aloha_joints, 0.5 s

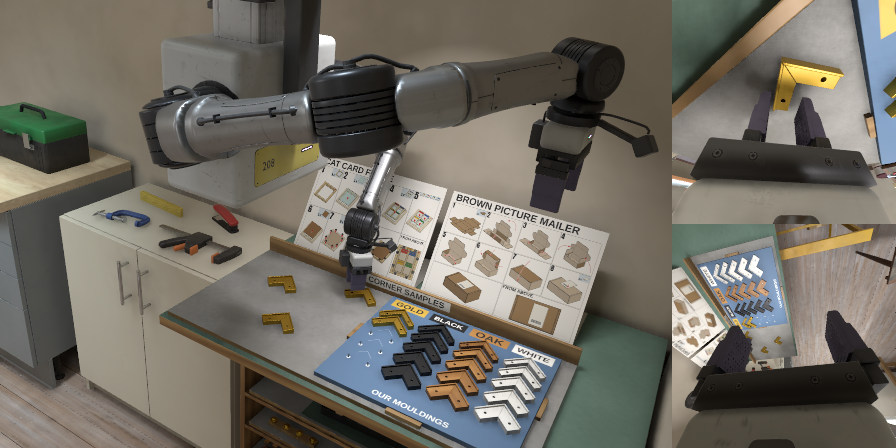R joints 108 14 -93 73 -73 96 -121, 584 -35 589, 0 0 -100, 0 -100 0, 94. L joints -4 73 -80 123 8 -50 128, 70 356 57, 0 0 -100, 72 -70 0, 32. Torso joints 623. Base. Camera 732 -906 902, -46 78 -43, 84 53 7
[-0.067, 1.274, -1.399, 2.146, 0.131, -0.880, 2.235, 0.34, 1.891, 0.250, -1.627, 1.274, -1.281, 1.683, -2.110, 1.00, 0.623, 0.000, 0.000, 0.000]

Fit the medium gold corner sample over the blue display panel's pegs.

[-0.036, 1.222, -1.440, 2.056, 0.121, -0.842, 2.235, 0.34, 1.891, 0.250, -1.627, 1.274, -1.280, 1.683, -2.109, 1.00, 0.623, 0.000, 0.000, 0.000]
